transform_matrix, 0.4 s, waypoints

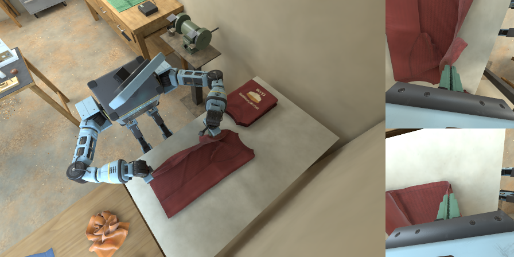R 498 -180 79, -9 -1 -100, -100 -3 9, 2. L 537 264 184, -10 0 -99, -99 9 10, 3. Base. Camera 945 -70 1215, -42 23 -88, 58 81 -7
right matrix: 0.034 -0.995 -0.093 0.498 -0.999 -0.033 -0.007 -0.180 0.004 0.093 -0.996 0.079; gripper: 0.002
left matrix: -0.091 -0.991 -0.101 0.537 -0.996 0.092 -0.002 0.264 0.012 0.100 -0.995 0.184; gripper: 0.003
base: 0.000 0.000 0.000

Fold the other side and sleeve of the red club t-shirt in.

right matrix: 0.024 -0.993 -0.116 0.513 -1.000 -0.023 -0.007 -0.180 0.004 0.116 -0.993 0.074; gripper: 0.000
left matrix: -0.188 -0.975 -0.116 0.579 -0.982 0.188 0.011 0.262 0.011 0.116 -0.993 0.170; gripper: 0.002
